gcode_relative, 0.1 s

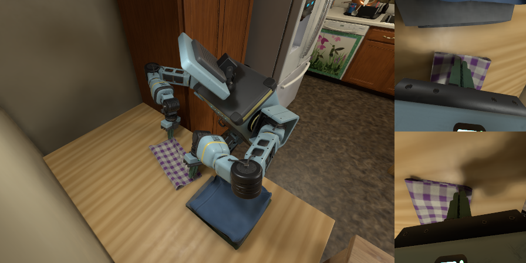R 389 -169 834, 18 6 -98, -93 -31 -19, 2. L 425 126 832, 38 13 -92, 92 -3 38, 3. Base. Camera 685 605 1644, -38 -61 -69, -84 54 -2

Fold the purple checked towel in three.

T1 G91 G1 X0.0 Y0.0 Z0.0 A0.0 B0.0 C0.0 S3.9
T2 G91 G1 X-4.1 Y0.4 Z1.9 A0.0 B-0.5 C-0.5 S3.7
